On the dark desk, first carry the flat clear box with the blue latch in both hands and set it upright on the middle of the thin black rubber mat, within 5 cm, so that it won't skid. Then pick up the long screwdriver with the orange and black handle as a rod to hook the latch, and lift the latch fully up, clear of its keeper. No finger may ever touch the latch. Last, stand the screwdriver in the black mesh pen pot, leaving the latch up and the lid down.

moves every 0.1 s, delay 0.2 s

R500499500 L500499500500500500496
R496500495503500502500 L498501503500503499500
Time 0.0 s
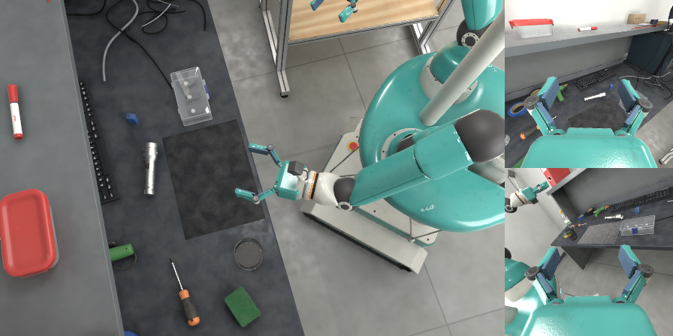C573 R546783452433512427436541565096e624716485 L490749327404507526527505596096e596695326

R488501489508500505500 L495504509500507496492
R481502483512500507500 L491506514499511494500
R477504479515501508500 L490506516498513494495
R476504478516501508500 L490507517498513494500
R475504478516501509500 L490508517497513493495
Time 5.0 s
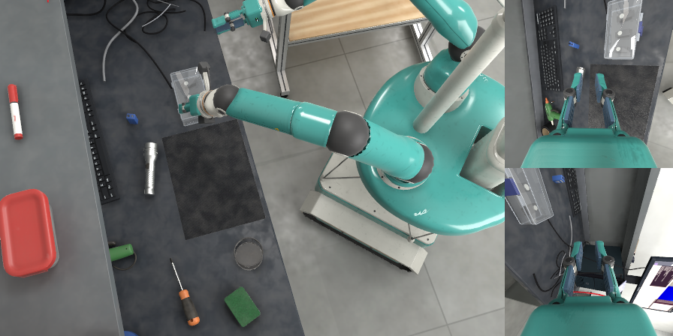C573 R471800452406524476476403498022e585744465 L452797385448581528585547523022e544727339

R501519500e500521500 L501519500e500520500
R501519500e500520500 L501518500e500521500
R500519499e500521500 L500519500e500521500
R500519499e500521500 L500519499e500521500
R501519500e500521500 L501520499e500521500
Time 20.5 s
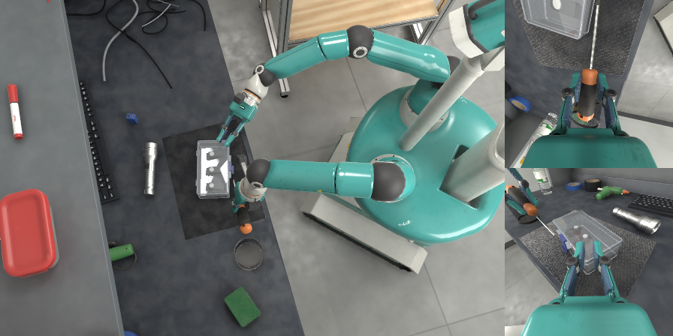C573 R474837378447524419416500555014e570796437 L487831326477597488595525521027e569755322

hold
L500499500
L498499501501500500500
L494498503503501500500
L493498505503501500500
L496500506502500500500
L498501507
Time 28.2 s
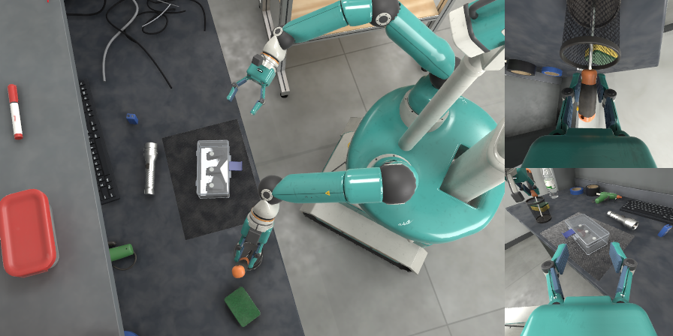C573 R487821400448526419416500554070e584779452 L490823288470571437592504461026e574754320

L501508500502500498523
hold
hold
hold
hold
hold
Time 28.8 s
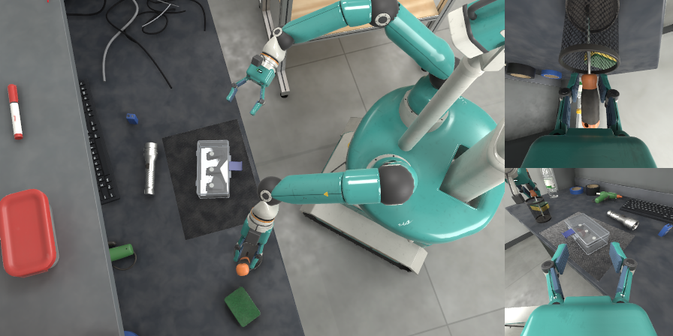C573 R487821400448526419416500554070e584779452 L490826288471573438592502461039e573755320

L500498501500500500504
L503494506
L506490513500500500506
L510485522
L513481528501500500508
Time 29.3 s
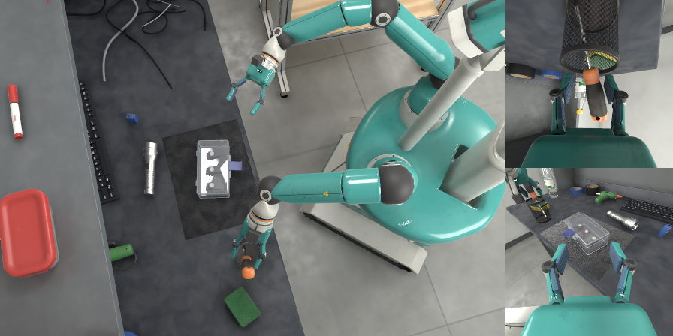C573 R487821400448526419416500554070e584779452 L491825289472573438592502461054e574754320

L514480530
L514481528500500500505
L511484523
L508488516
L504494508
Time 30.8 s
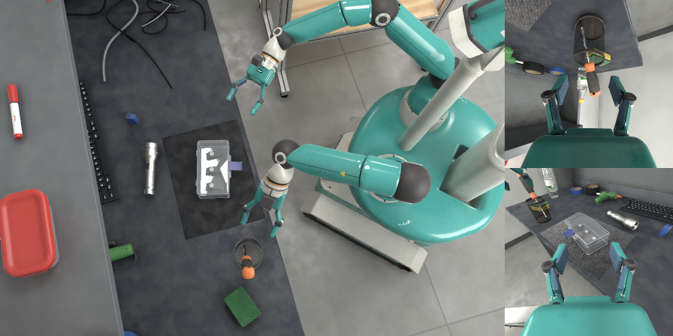C573 R487821400448526419416500554070e584779452 L499813308471573438592503461070e582752321

done
